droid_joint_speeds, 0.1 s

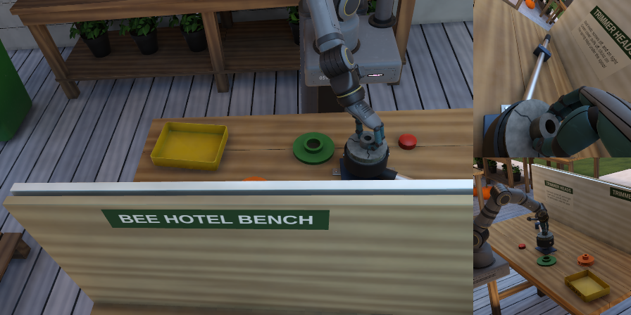R joints 48 30 50 110 11 23 -57, 513 47 125, 0 0 -100, 76 66 0, 29, tips 13 18 104, 19 59 105, 3 58 105. Torso joints 558. Base. Camera 1263 -109 918, -65 -16 -74, -9 99 -13

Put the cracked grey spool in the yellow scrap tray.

[0.24, -0.27, 0.16, -0.09, 0.14, 0.32, 0.00, 0.83, 0.000, 0.000, 0.000, 0.000, 0.000, 0.000, 0.000, 0.000, 0.000, 0.000, 0.000, 0.000, 0.00]
